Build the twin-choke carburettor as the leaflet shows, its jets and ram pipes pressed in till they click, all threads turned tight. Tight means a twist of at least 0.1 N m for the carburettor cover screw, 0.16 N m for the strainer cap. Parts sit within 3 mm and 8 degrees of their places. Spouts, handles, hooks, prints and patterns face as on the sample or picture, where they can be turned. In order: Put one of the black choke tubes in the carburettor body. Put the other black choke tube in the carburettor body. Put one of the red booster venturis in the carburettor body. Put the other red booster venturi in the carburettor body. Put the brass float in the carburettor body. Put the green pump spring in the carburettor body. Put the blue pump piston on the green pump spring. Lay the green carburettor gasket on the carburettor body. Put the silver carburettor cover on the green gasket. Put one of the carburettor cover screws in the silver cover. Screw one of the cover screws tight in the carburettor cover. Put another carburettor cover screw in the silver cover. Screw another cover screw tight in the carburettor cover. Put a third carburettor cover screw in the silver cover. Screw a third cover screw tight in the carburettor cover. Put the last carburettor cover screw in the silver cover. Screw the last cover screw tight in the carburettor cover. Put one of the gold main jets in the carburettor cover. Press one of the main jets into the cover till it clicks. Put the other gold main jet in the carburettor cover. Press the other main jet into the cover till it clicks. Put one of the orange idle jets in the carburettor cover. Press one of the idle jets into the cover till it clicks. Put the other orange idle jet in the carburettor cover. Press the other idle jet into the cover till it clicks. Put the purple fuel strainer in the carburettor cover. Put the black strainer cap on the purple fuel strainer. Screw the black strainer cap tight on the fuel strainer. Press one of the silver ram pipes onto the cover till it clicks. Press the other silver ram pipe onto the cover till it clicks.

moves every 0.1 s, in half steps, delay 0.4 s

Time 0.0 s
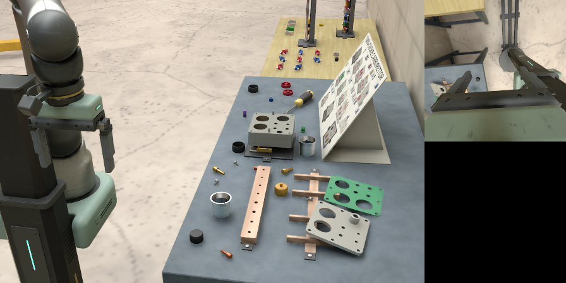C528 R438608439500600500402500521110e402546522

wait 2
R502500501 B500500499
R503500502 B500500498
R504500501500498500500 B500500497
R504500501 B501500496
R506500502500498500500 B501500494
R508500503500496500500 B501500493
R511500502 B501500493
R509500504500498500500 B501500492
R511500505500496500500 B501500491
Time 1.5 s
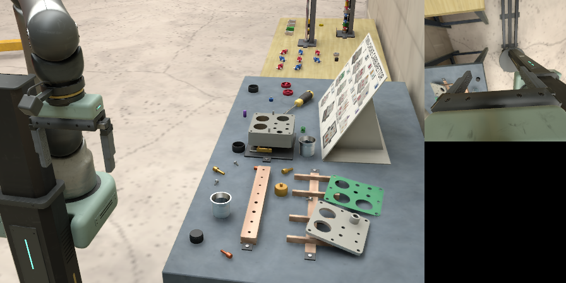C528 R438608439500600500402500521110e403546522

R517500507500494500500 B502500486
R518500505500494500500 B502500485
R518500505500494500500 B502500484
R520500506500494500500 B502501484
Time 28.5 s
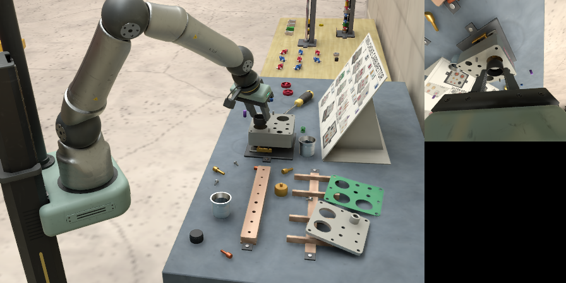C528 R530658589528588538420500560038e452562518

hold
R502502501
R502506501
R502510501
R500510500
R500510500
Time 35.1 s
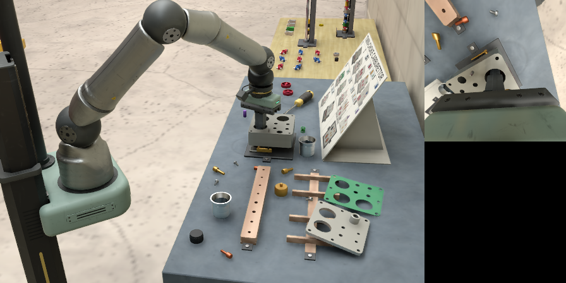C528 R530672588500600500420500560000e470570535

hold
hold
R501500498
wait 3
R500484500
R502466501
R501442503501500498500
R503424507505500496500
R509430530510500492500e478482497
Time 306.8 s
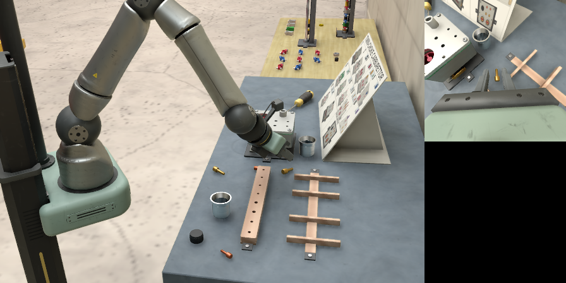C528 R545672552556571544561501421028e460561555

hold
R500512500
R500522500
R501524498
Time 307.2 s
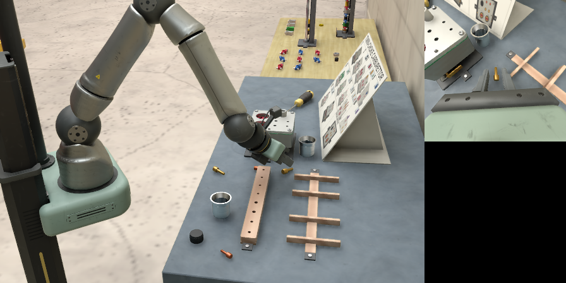C528 R545675552557569544562500421028e463564555

R500522500
R500522500
R500520500
R500512500
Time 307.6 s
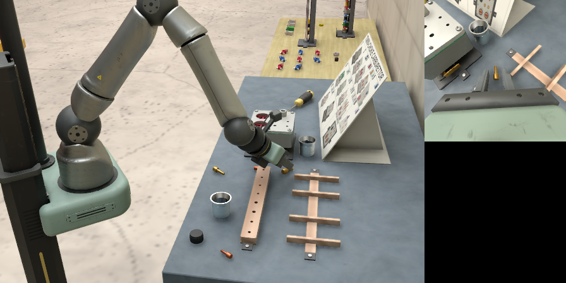C528 R545678552557569544562500421028e465565555

hold
hold
R500500500500498500472
hold
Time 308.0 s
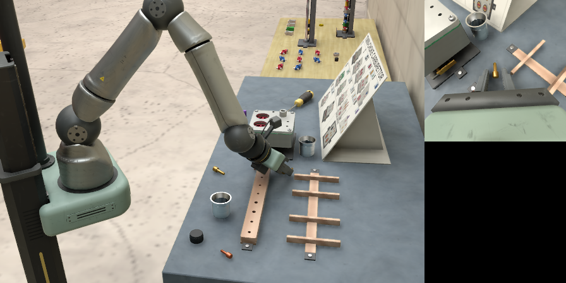C528 R545683552557569544562500421028e468568555

hold
hold
hold
hold
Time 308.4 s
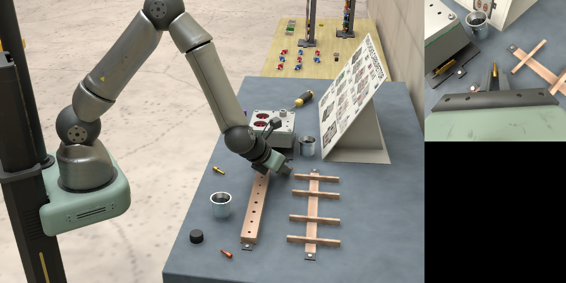C528 R545683552556569545562500422013e469568555

R500486500497500501500
R500472500496498499500
R498462499485492497500
R501458496475488495500
R499456497470486494500
R499456497469484496500
R499456497469484496500
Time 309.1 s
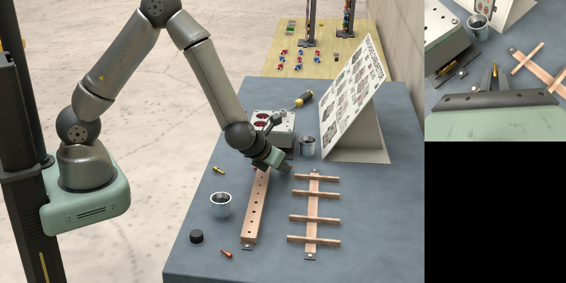C528 R545680552556570544563498422013e466566555

R499456497469484496500
R498460499469482496500
R499462502469482496500
R499466509470482499500
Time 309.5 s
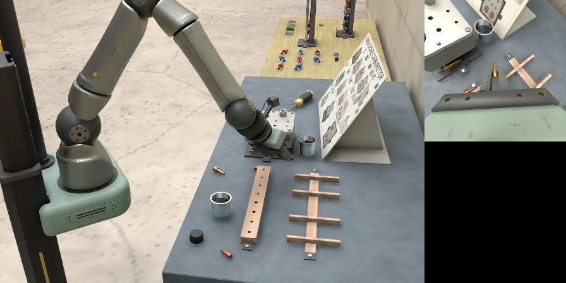C528 R545670551555577534570480432013e457559557

R499472516471482500500
R499478523471482500500
R497484529470482501500
R498488535470482501500
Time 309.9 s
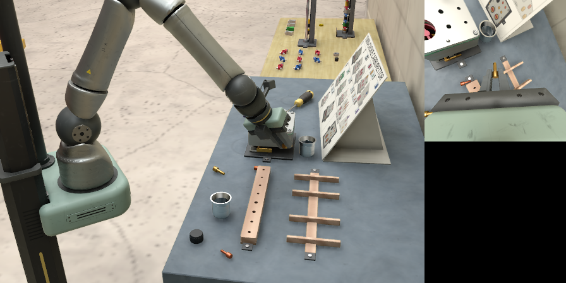C528 R545661551553582522577464448013e448555560

R497492539470482501500
R496492541469482503500
R497492539471480504500
R497492539471480504500
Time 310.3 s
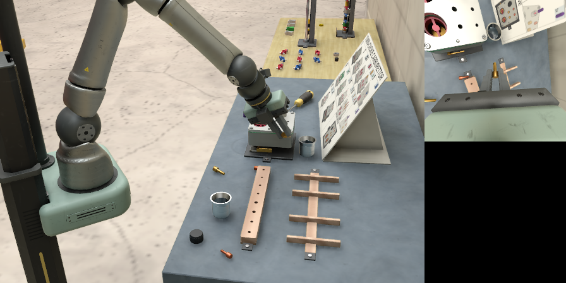C528 R544656556550586511584455469013e442554566

R497492539471482504500
R496490541472482505500
R496492541471480507500
R496490541471480507500
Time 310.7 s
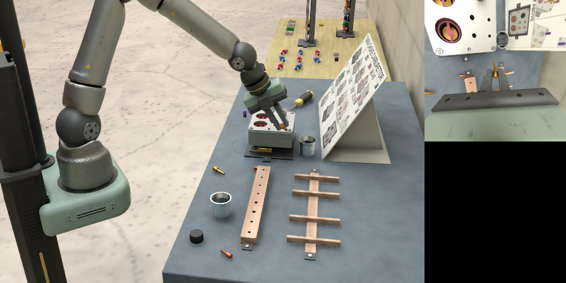C528 R544654565548588498588452492013e439556578

R496490541473482508500e486528556
R496490538472482510500
R496492541472480510500
R496490541472480510500
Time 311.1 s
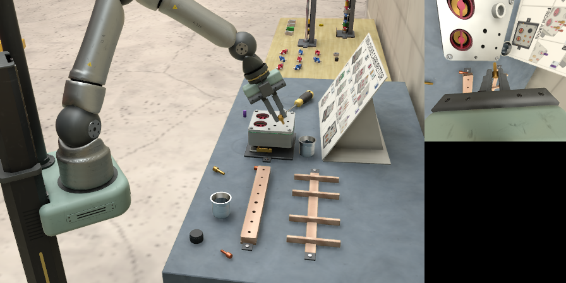C528 R543652574545588485589457516013e436560590

R497490539473482511500
R497494539472482513500
R498498535474482514500
R499512523474482514500
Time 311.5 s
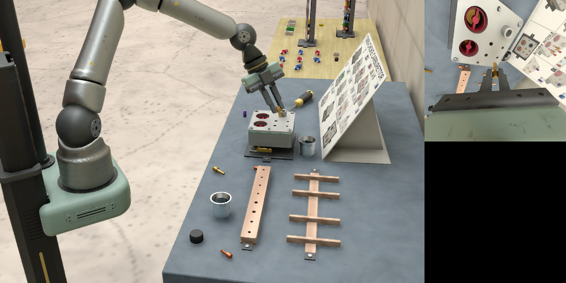C528 R543650583542587473588469537013e434566601

R499526509477484513500
R499534502484490509500
R500530500493494503500
R500516500
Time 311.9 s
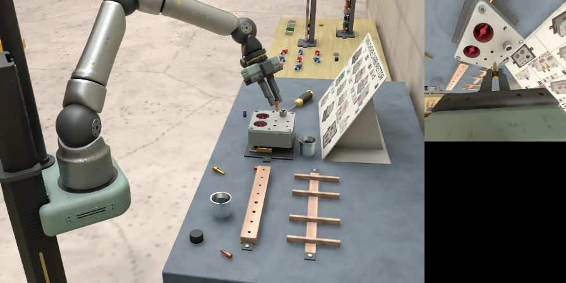C528 R542648591538584461583487554013e434572609

R500504500500500500500
hold
hold
R500504500
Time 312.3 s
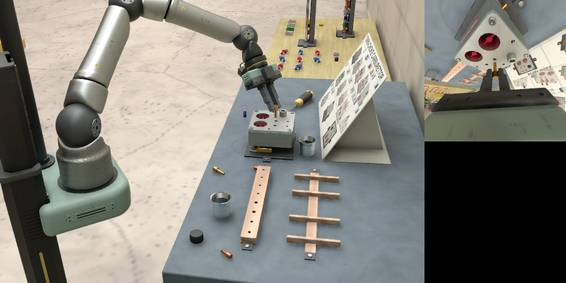C528 R542654592536581453579500562013e435577613

R501506498
R501508498
R498510499
R500510500
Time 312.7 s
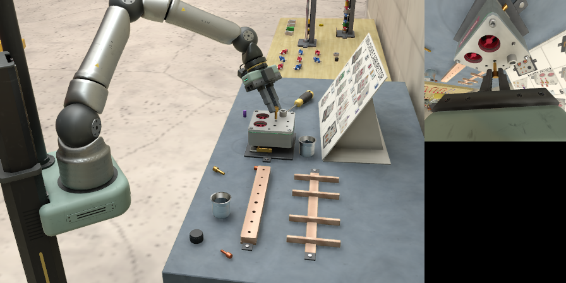C528 R542655592536581453579500562013e436577613

R500510500
R500506500
hold
hold
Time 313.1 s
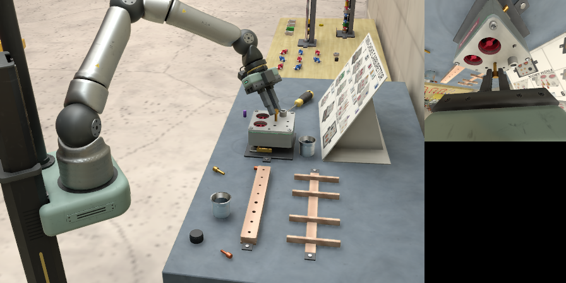C528 R542657592536581453579500562013e436578614

R500510500
R500520500
R500516500
R500508500500500500510
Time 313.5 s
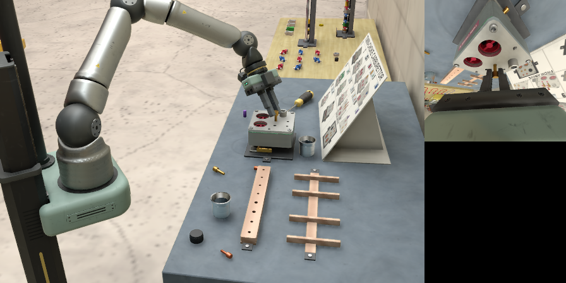C528 R542658592536581453579500562013e436578614

R500502500500500500509
hold
hold
hold
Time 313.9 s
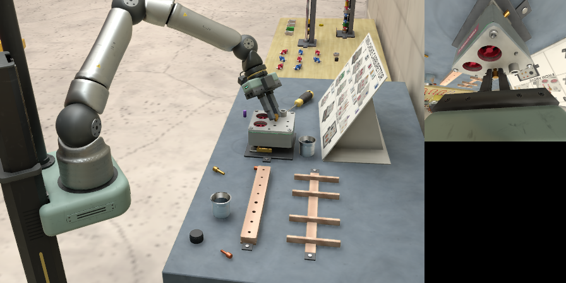C528 R542661592536581453579500562013e437579615

hold
R500502500510500510500
R500502500521500519500
R501500498527500521500
R499500502527500521500
